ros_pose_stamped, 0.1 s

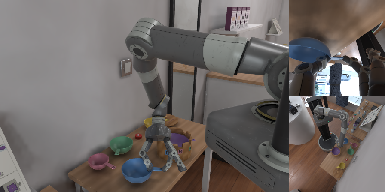R 422 167 74, -54 30 -79, -51 -86 2, 36, tips 0 -31 175, 30 97 176, 0 28 178, -30 106 172. Base. Camera -271 518 678, 86 -37 -35, -40 -92 -2
pose: {position: {x: 0.4216, y: 0.1666, z: 0.0743}, orientation: {x: -0.911, y: 0.255, z: 0.317, w: 0.075}}
gripper: {position: 0.0359}
thumb: {thumb_x: 0.0000, thumb_y: -0.0314, thumb_z: 0.1753}
index: {index_x: 0.0303, index_y: 0.0968, index_z: 0.1756}
middle: {middle_x: 0.0000, middle_y: 0.0278, middle_z: 0.1777}
ring: {ring_x: -0.0303, ring_y: 0.1057, ring_z: 0.1718}
base: {forward: 0.0000, left: 0.0000, turn_left: 0.000}

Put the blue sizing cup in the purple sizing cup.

pose: {position: {x: 0.4216, y: 0.1658, z: 0.0832}, orientation: {x: -0.911, y: 0.254, z: 0.317, w: 0.075}}
gripper: {position: 0.0215}
thumb: {thumb_x: 0.0000, thumb_y: -0.0162, thumb_z: 0.1707}
index: {index_x: 0.0303, index_y: 0.0945, index_z: 0.1765}
middle: {middle_x: 0.0000, middle_y: 0.0051, middle_z: 0.1705}
ring: {ring_x: -0.0303, ring_y: 0.1080, ring_z: 0.1702}
base: {forward: 0.0001, left: 0.0000, turn_left: 0.000}
